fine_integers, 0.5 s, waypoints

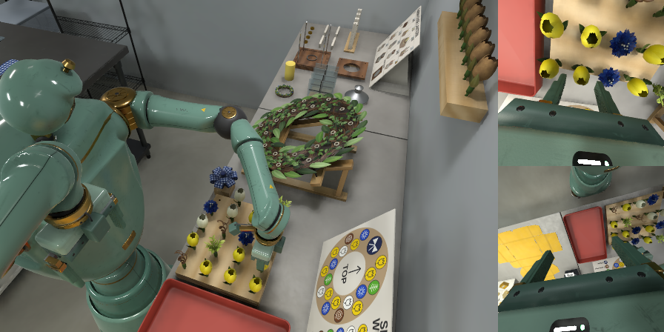R 307 -165 432, 0 0 -100, 0 100 0, 110. L 542 79 111, -6 1 -100, -1 100 1, 54. Base. Camera 662 -338 971, -24 62 -75, 94 35 -1
30750,-16489,43163,-5,-31407,5,11000,54223,7902,11100,117,-30851,-164,5373,0,0,0

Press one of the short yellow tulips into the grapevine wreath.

30760,-16473,43161,-4,-31411,8,11000,54043,8037,9769,121,-30860,-158,5372,-2,0,0
